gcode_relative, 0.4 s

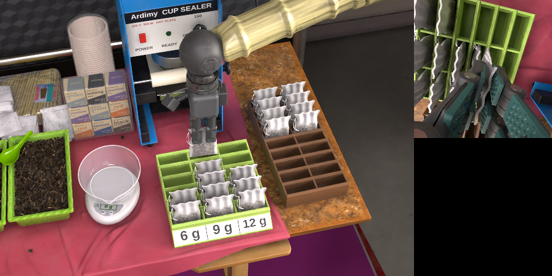R 744 -216 178, 2 0 -100, 60 -80 1, 8. Base. Camera 235 640 1274, 34 -58 -74, -88 -48 -2

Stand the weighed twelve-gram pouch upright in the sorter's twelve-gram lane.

G91 G1 X-54.7 Y-35.6 Z-0.7 A0.0 B-0.3 C3.6 S5.4
